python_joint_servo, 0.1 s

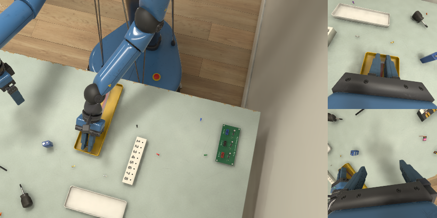R joints 3 14 97 7 -96 -160, 567 -210 961, 25 11 -96, -33 -93 -19, 94. L joints -20 13 61 -35 -32 -134, 638 86 830, 75 5 -66, 7 -100 0, 16. Torso joints 779. Camera 717 419 2061, -25 -9 -96, -35 94 1
right.servo_j([0.044, 0.238, 1.691, 0.120, -1.684, -2.796])
right.gripper.move(0.094)
left.servo_j([-0.347, 0.232, 1.063, -0.604, -0.567, -2.338])
left.gripper.move(0.016)
torso.move(0.779)

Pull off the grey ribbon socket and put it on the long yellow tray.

left.servo_j([-0.346, 0.233, 1.060, -0.605, -0.566, -2.337])
left.gripper.move(0.031)
